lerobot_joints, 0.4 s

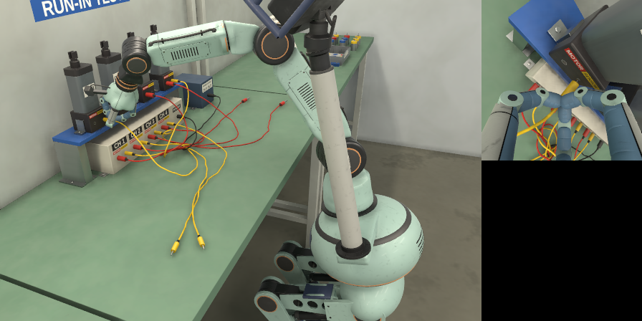R joints -30 14 73 -32 56 110, 617 210 164, 55 -9 -83, 26 -93 27, 0, tips 0 -8 133, 7 3 129, -5 7 134. Torso joints 30. Base. Camera -189 1077 631, 36 -80 -48, -92 -40 -3
{"j1.pos": -29.7, "j2.pos": 13.6, "j3.pos": 73.1, "j4.pos": -32.0, "j5.pos": 56.2, "j6.pos": 109.6, "grip.pos": 0, "thumb_x.pos": 0.0, "thumb_y.pos": -7.9, "thumb_z.pos": 132.8, "index_x.pos": 7.1, "index_y.pos": 2.6, "index_z.pos": 129.2, "middle_x.pos": -4.8, "middle_y.pos": 7.4, "middle_z.pos": 134.1, "t1.pos": 29.6, "forward.pos": 0.0, "left.pos": 0.0, "turn_left.pos": 0.0}

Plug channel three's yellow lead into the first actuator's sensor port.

{"j1.pos": -29.4, "j2.pos": 13.7, "j3.pos": 74.8, "j4.pos": -36.1, "j5.pos": 51.2, "j6.pos": 112.8, "grip.pos": 1, "thumb_x.pos": 0.0, "thumb_y.pos": 6.1, "thumb_z.pos": 122.8, "index_x.pos": -5.4, "index_y.pos": -3.4, "index_z.pos": 119.8, "middle_x.pos": 11.7, "middle_y.pos": -7.1, "middle_z.pos": 116.6, "t1.pos": 29.6, "forward.pos": -0.1, "left.pos": 0.0, "turn_left.pos": 0.0}
